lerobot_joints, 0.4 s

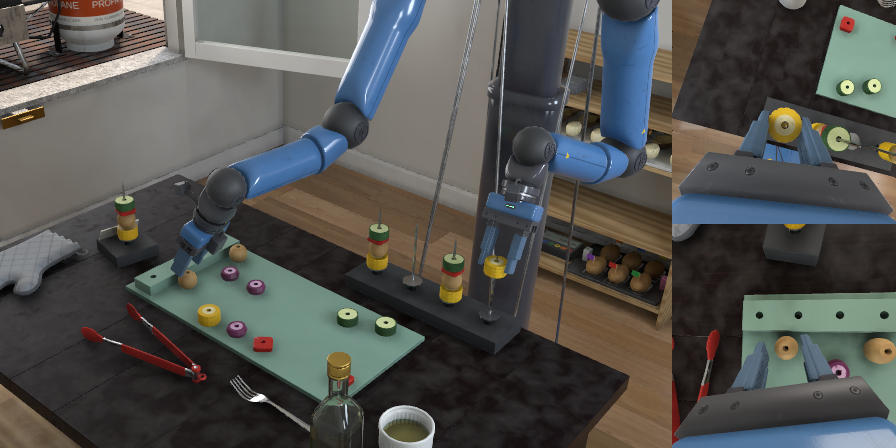R joints 15 25 65 -27 -83 -103, 569 -449 70, 0 -47 -88, -100 0 0, 46. L joints -21 -20 134 -8 -88 -165, 384 131 160, 46 -3 -89, -7 -100 0, 41. Torso joints 710. Base. Camera 1734 533 993, -77 -42 -48, -49 87 2
{"right_j1.pos": 14.8, "right_j2.pos": 25.1, "right_j3.pos": 65.4, "right_j4.pos": -27.2, "right_j5.pos": -83.5, "right_j6.pos": -103.3, "right_grip.pos": 49, "left_j1.pos": -21.0, "left_j2.pos": -20.1, "left_j3.pos": 134.5, "left_j4.pos": -7.7, "left_j5.pos": -87.7, "left_j6.pos": -164.6, "left_grip.pos": 44, "t1.pos": 709.7, "forward.pos": 0.0, "left.pos": 0.0, "turn_left.pos": 0.0}

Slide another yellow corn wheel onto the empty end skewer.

{"right_j1.pos": 14.8, "right_j2.pos": 26.0, "right_j3.pos": 58.9, "right_j4.pos": -27.6, "right_j5.pos": -78.6, "right_j6.pos": -100.8, "right_grip.pos": 45, "left_j1.pos": -20.8, "left_j2.pos": -22.7, "left_j3.pos": 122.4, "left_j4.pos": -7.9, "left_j5.pos": -73.0, "left_j6.pos": -162.8, "left_grip.pos": 40, "t1.pos": 709.7, "forward.pos": -0.1, "left.pos": 0.0, "turn_left.pos": 0.0}
